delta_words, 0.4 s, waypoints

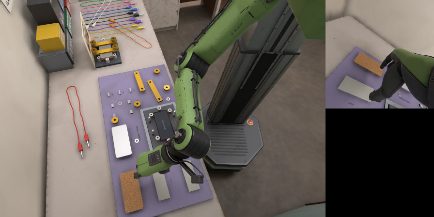R -32 640 141, -2 100 2, -98 -2 -19, 48, tips 15 3 125, 15 90 125, 7 43 74, -10 40 66. Base. Camera 728, 0 86 51, 100 -1 0

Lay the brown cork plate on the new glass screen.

R left 69 down 41 near 35 tipnear 1 ccw 3 open 1t500500500i500500500m500500500r500500500 B500500500
